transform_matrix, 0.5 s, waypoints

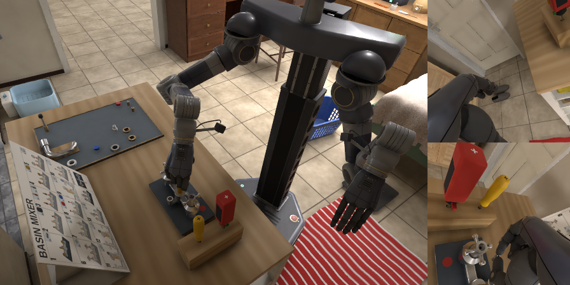R 550 -60 990, -1 0 -100, 86 51 -1, 0, tips 17 36 106, 19 55 108, 6 43 69, -9 41 61, -21 40 55. L 347 351 1016, 0 0 -100, -100 0 0, 96, tips 15 12 123, 21 -106 124, 4 -106 125, -13 -107 122, -28 -104 102. Base. Camera 937 320 1693, -58 -43 -70, -62 78 4
right matrix: -0.514 0.858 -0.008 0.550 0.858 0.514 -0.004 -0.060 0.000 -0.009 -1.000 0.990; gripper: 0.000; thumb: 0.017 0.036 0.106; index: 0.019 0.055 0.108; middle: 0.006 0.043 0.069; ring: -0.009 0.041 0.061; little: -0.021 0.040 0.055
left matrix: 0.001 -1.000 0.003 0.347 -1.000 -0.001 0.000 0.351 0.000 -0.003 -1.000 1.016; gripper: 0.096; thumb: 0.015 0.012 0.123; index: 0.021 -0.106 0.124; middle: 0.004 -0.106 0.125; ring: -0.013 -0.107 0.122; little: -0.028 -0.104 0.102
base: 0.000 0.000 0.000

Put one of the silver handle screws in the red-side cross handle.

right matrix: -0.513 0.859 0.001 0.562 0.859 0.513 0.008 -0.031 0.007 0.005 -1.000 0.968; thumb: 0.017 0.038 0.105; index: 0.020 0.052 0.107; ring: -0.010 0.040 0.062; little: -0.021 0.040 0.054
left matrix: -0.001 -1.000 -0.002 0.346 -1.000 0.001 0.001 0.351 -0.001 0.002 -1.000 1.016
